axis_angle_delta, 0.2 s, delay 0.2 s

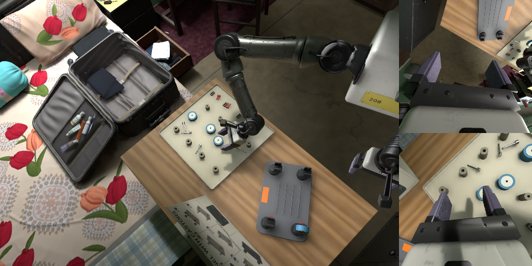R 333 -535 126, 45 -63 -63, -82 -58 0, 66. L 368 -18 465, 0 0 -100, 0 -100 0, 94. Base. Camera 753 -222 1299, -31 -33 -89, -48 87 -15

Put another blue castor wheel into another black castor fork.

right position: -2.3 -5.4 -5.7; rotation: 0.09 0.06 -0.99 9.4
left position: 0.0 0.0 0.0
base: 0.0 0.0 0.0
